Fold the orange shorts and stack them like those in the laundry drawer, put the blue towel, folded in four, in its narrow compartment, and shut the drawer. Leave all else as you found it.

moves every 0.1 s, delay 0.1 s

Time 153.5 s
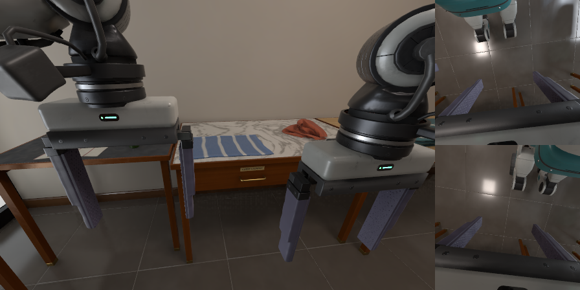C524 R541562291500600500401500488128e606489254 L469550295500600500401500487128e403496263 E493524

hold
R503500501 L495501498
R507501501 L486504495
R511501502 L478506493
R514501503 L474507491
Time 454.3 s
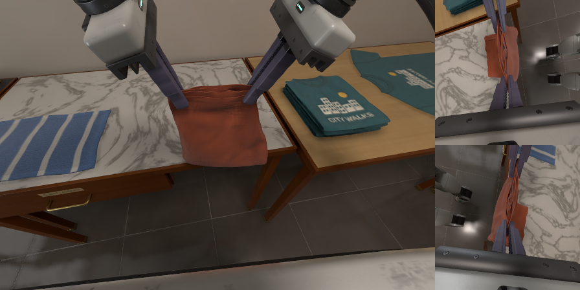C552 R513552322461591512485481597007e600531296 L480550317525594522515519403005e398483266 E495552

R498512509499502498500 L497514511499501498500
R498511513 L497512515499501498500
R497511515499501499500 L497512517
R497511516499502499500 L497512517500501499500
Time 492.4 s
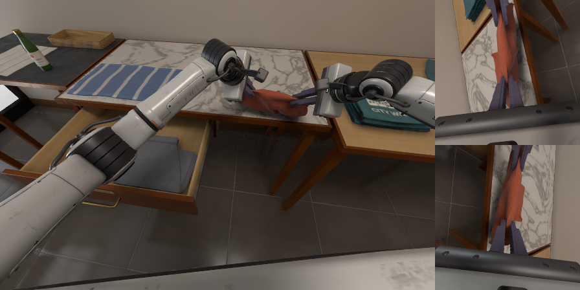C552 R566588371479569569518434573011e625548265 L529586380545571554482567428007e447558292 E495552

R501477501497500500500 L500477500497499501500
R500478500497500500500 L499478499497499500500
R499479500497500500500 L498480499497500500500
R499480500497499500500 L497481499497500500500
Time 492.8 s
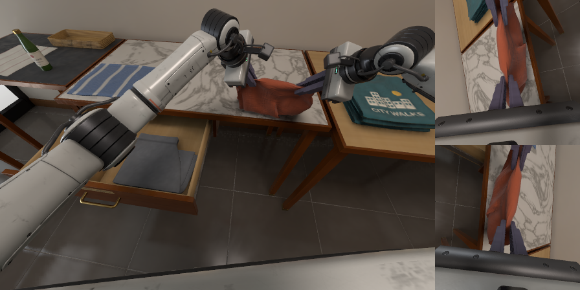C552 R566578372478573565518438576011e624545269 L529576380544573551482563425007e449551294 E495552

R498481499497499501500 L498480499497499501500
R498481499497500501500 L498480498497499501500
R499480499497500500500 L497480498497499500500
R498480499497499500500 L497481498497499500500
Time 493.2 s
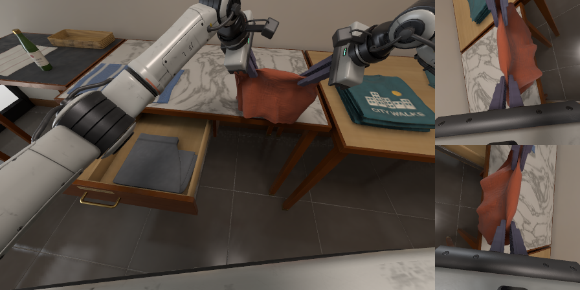C552 R565568371477576561518442579011e621543274 L528567379543577548482559421007e451542296 E495552

R498480499497500500500 L497481498497499500500
R499480499497500500500 L498480498497499500500
R498480499497500500500 L497480499497499501500
R498480499497500500500 L497480499497500501500
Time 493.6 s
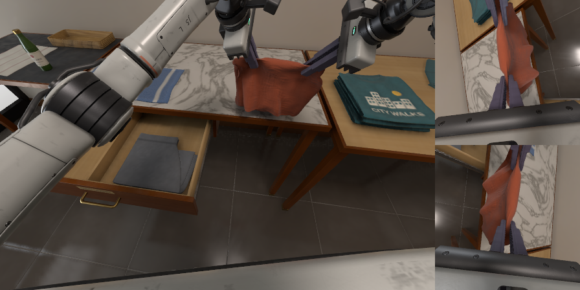C552 R564561371476578557517445582011e619540277 L527559379543578545483556419007e453536296 E495552

R498482499497499500500 L498482498497500500500
R499489499 L499489499
R500496500 L499496500
hold
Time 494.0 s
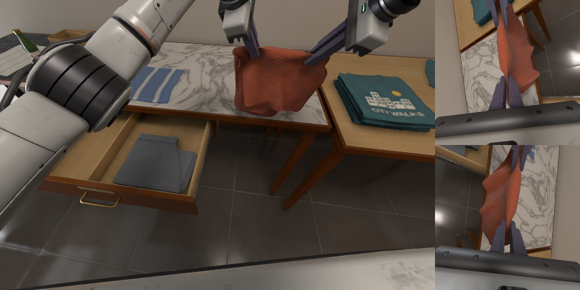C552 R563554371475581554516449584011e617537281 L526553378542580542483552416007e456529296 E495552

hold
hold
hold
hold
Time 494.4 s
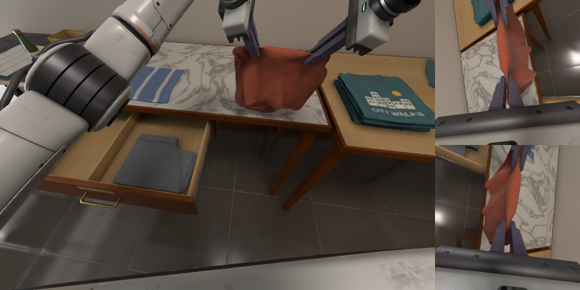C552 R563554371475580554517448584011e617537281 L526552378542580542483552417007e456528295 E495552

hold
hold
hold
hold
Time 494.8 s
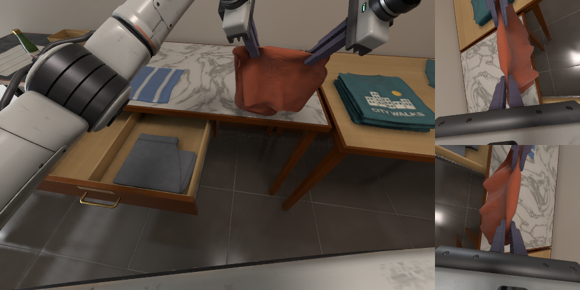C552 R563554371475580554517448584011e617537281 L526552378542580542483552417007e456529295 E495552

hold
hold
hold
hold
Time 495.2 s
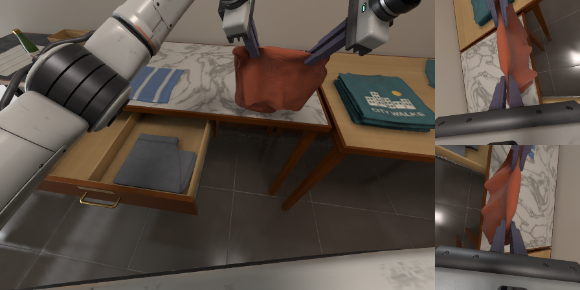C552 R563554371475580554517448584011e617537281 L526552378542580542483552417007e456529295 E495552

hold
hold
hold
hold
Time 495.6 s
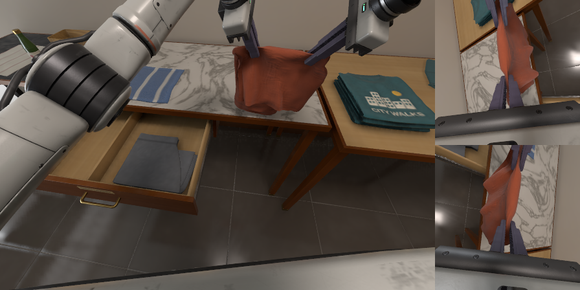C552 R563554371475580554517448584011e617537281 L526553378542580542483552417007e456529295 E495552

hold
hold
hold
hold
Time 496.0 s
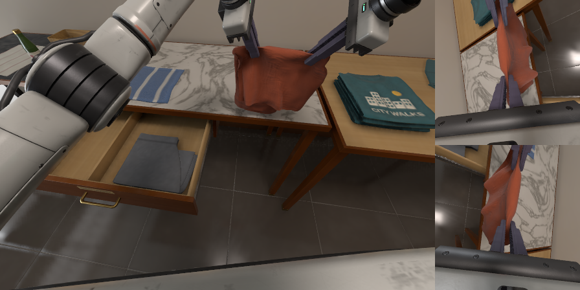C552 R563554371475580554517448584011e617537281 L526552378542580542483552417007e456529295 E495552

hold
hold
R496499498500499501500 L495499496500498501500
R492499496501498502500 L491499492501497502500e490512503
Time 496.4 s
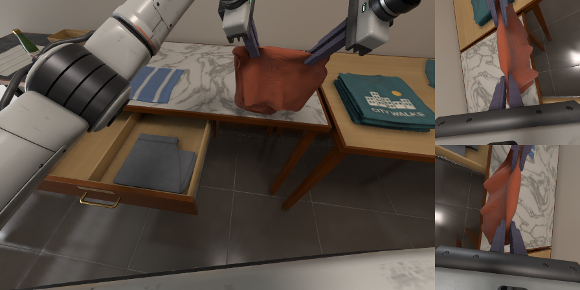C552 R563554371475580554517448584011e617537281 L526552378542580542483552417007e456529295 E495552

R490498495502498502500 L489498491501497502500
R489498495501498502500 L488499491500498501500
R483500494 L482501492
R475502493 L475503492
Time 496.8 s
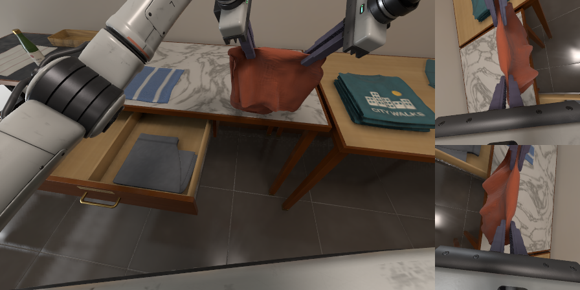C552 R559553369472579555516447584011e617538280 L522552375539581545485553417007e450533297 E495552

R471503493 L471502492499500500500
R472502492499500500500 L471502492
R473502492 L472503493499500501500
R472503493 L471503493e480511499
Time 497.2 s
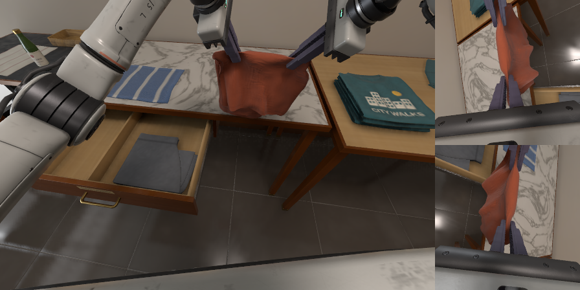C552 R548555366471579554515448584011e614539284 L511553372539581544486553416007e439539297 E495552

R469503496 L469503496498500500500e481510498
R467502499499500500500 L466502499
R466502501 L465502501
R466502501 L465502501
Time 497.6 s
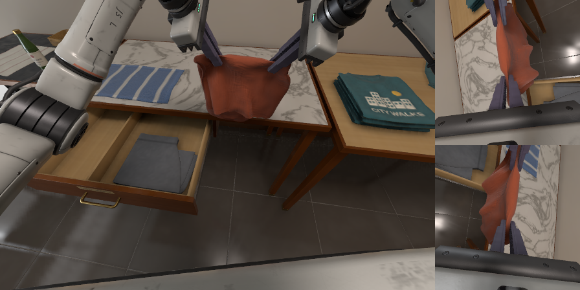C552 R534556364471580553515449585011e607539290 L497555370538582543486551415007e430544296 E495552

R466502500 L466503500499500501500
R466502500500500501500 L465503501
R466503501499500501500 L465502501499500500500
R465502501 L465502501e482505494
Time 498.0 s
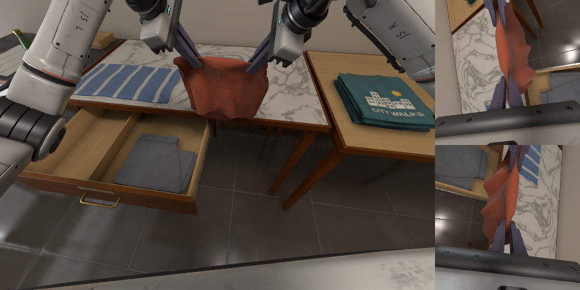C552 R519557365471580553515449585011e597539297 L482556370538582542485551415007e420546294 E495552

R465503502 L464503502e483505494
R464503504 L463504504e483503494
R463504505 L463504505
R463504505 L463504505
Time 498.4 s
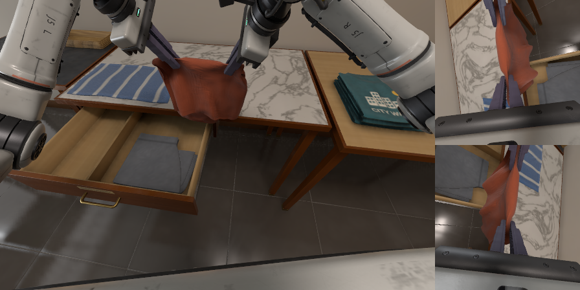C552 R504558366471580552516450585011e585538303 L466557372538582542485550415007e412548291 E495552

R464504504 L463504505
R464503504 L463504505
R464503505 L463504504
R464505505 L464504504500499501500
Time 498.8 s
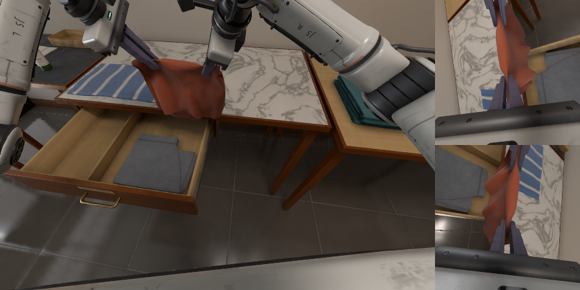C552 R488560368471580552515450585011e571536307 L450559374538582542485550415007e404548288 E495552

R468507504 L468507504
R474509504 L473509504
R476510504 L475511504
R476511504 L476511504e495503496
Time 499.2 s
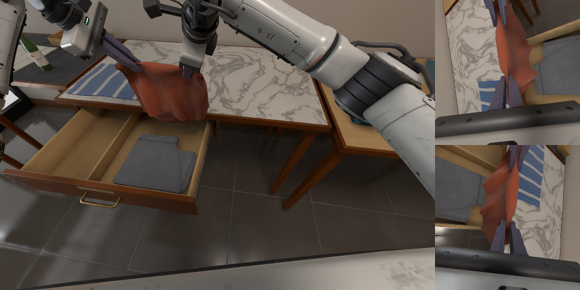C552 R474564370471580552516450585011e558536308 L436562376538583542485550415007e399547285 E495552

R476511503 L475511503e495502497
R477511503 L476511503e494501496
R480515503 L479514503e496505496
R484518502 L483518503e497507496
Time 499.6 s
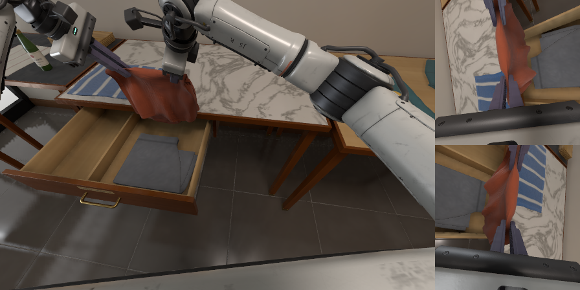C552 R463569372471580552516450585011e548536307 L426568377538583542485550415007e396548283 E495552

R486520502 L485520502
R487519502 L486519502
R491516501 L490515501
R496512500 L495511500
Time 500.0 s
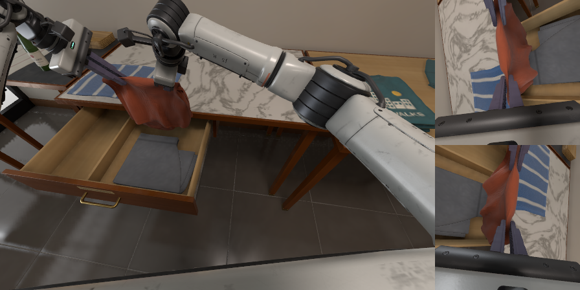C552 R456577373471580552515450585011e542539306 L419576378537583542485550415007e395551282 E495552

R499509500 L498509500
R499509500 L498509500
L498506500
hold
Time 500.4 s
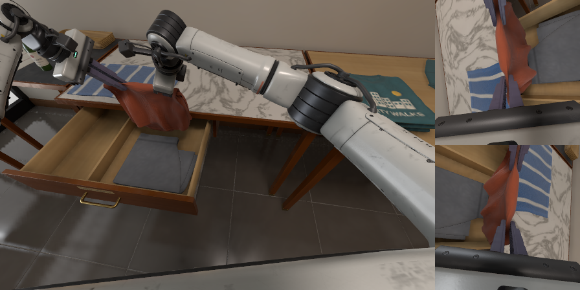C552 R455582373471580552516450585011e541542305 L418581379537583542485550415007e394553281 E495552

hold
hold
R500500500 L500499500
hold
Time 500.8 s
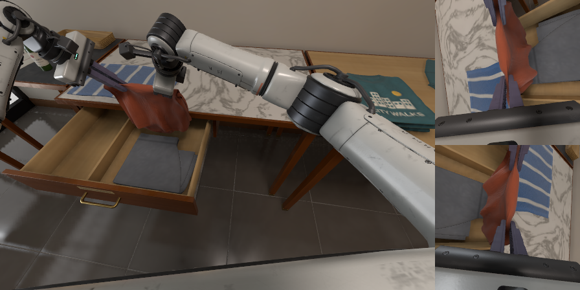C552 R455582373471580552516450585011e541542305 L417581379537583542485550415007e394554280 E495552

hold
hold
hold
hold
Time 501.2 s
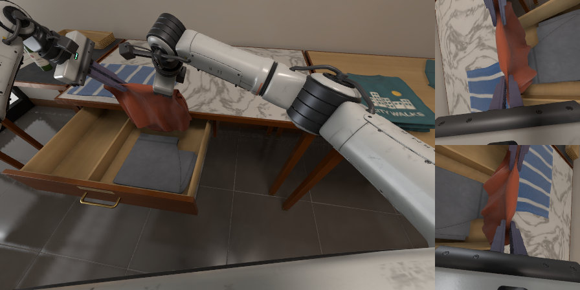C552 R455583373471580552516450585011e541542305 L417581379537583542485550415007e394554280 E495552

hold
hold
hold
hold
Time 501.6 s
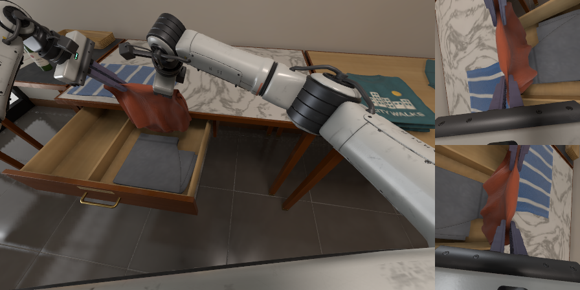C552 R455583373471580552516450585011e541542305 L417581379537583542485550415007e394553280 E495552

hold
hold
R501500500 L500501500
R501506503 L501506503
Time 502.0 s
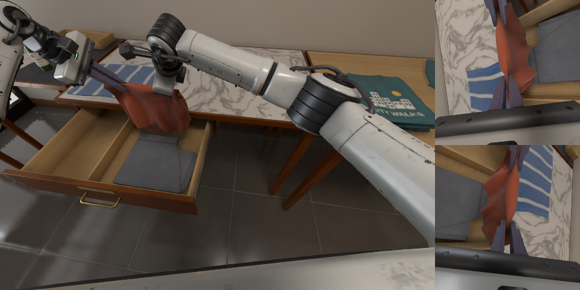C552 R455583373471580552516450585011e541542305 L417581379537583542485550415007e394553280 E495552

R502514506501499499500 L501513506501500499500
R502517508 L502517508
R502516507501500500500 L502517507501500499500
R501515502 L501514502
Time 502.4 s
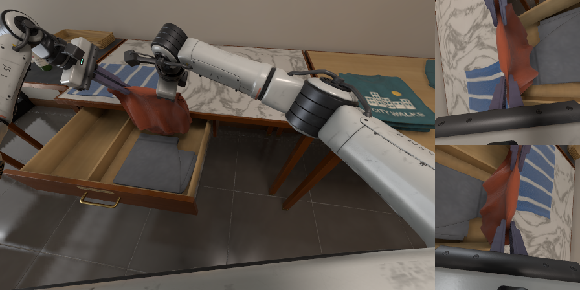C552 R455587375471580553514449585011e541544305 L418586381538582543486551415007e396555281 E495552

R500514498 L500513498
R500513496 L499512496
R500513495 L499513495
R499515492 L499515492
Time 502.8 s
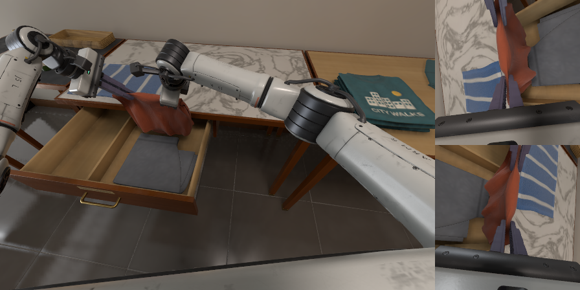C552 R455594375471580553515449585011e541547304 L418592381539582543486551415007e395558280 E495552

R499516490499499500500 L498517489499500500500
R498517489 L497518488498499500500
R498517489498499500500 L498518489
R499515489 L498515488499499499500
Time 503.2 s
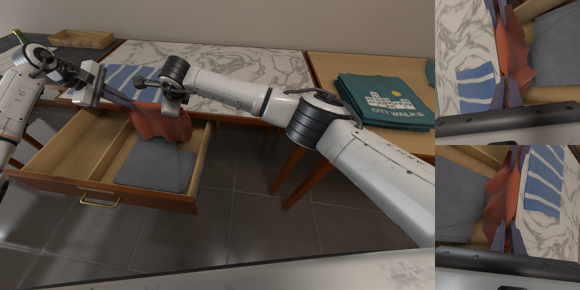C552 R455601371470580552514450585011e542551304 L418600377538582542486550415007e393563275 E495552

R499513487 L498512486
R498511486499500500500 L498511486498500500500e496510489
R498511487498500499500 L498512486
R499511487 L498512487498500500500
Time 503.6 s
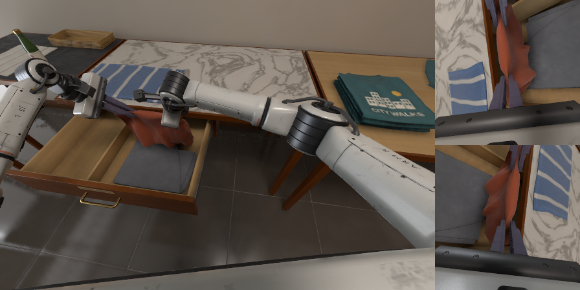C552 R454607366470581551513451586011e544555303 L417606371538582542487549414007e390568270 E495552

R498511486499500500500 L497511487
R499511487498500500500 L498511486499500500500
R499510488 L498511487
R499506492 L499506493499499500500
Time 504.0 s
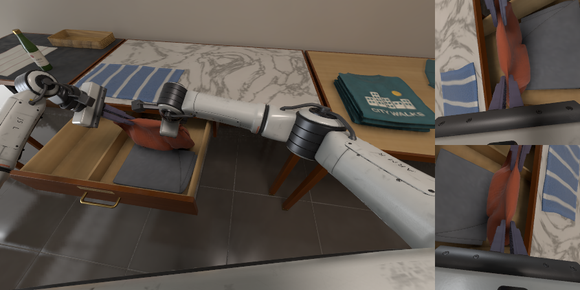C552 R453612360471582549513453587011e544557302 L416611365538583540487548413007e388571265 E495552

hold
R500500500
hold
hold
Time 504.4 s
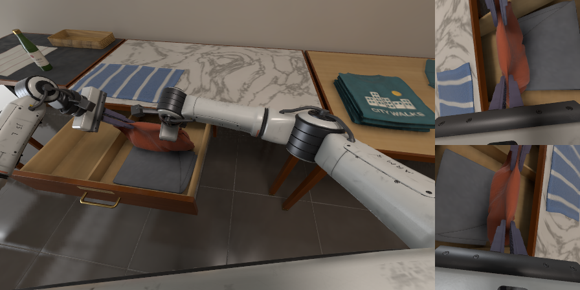C552 R453613358471583548513453588011e544558302 L416612364538584540488547413007e387572263 E495552

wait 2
R500501499 L499501498
R499505493499499500500 L498506492499500500500
R498510486498499500500 L497511486498500499500
R497512483498500500500e502511495 L497513483497500499500
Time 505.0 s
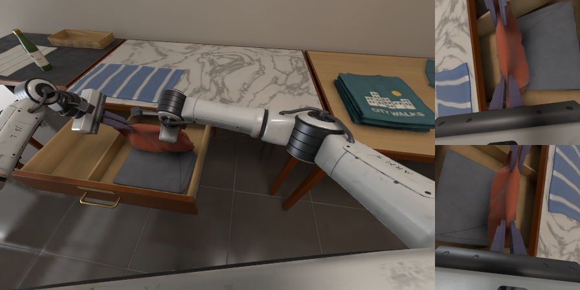C552 R452615356470583547512454588011e544559302 L415614361538584539488546412007e386572262 E495552

R497513483497500500500 L497513482497500500500
R497512483497500500500 L497512482498500500500
R498512483498500500500 L497513482498500500500
R497512483498500500500 L497513482497500500500
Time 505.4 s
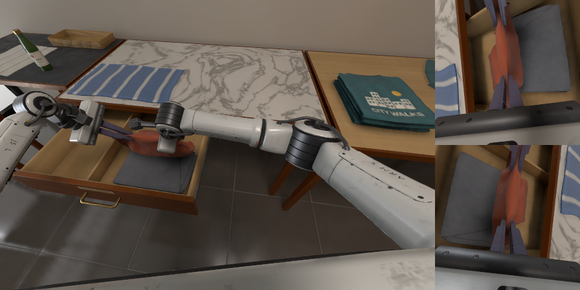C552 R451620349470585544512457590011e544563300 L414620354538585536488543411007e384574256 E495552

R497513483497500500500 L497513482497500500500
R497513483497499500500 L497513483497500500500
R498512483497499500500 L498513483497500500500e498505489
R498512483497500500500 L498512483497500500500
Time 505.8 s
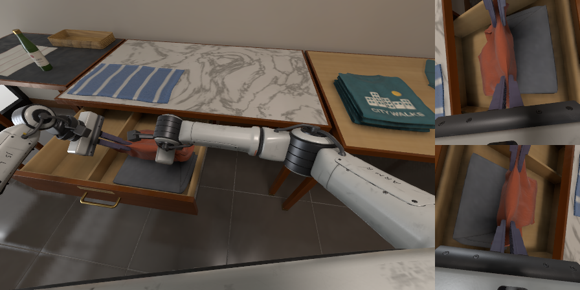C552 R450626342470586541511460591010e544566298 L413626346538586533488540409007e381576250 E495552

R498512483497500501500 L497512483497500500500
R498512483497500501500 L497513483497500500500
R498513484497500500500 L498513483496499500500
R498512483497500500500 L497512483496499500500
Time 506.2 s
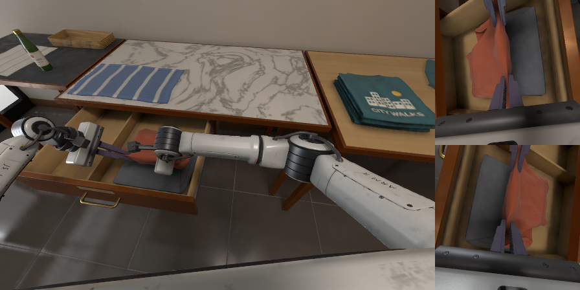C552 R449631334469587537511464593010e544569297 L412632339538588529488536407007e380577245 E495552

R498511484497500500500 L497511484497500500500
R499507490 L498507490
L499503496499500500500
R500500499499500500500
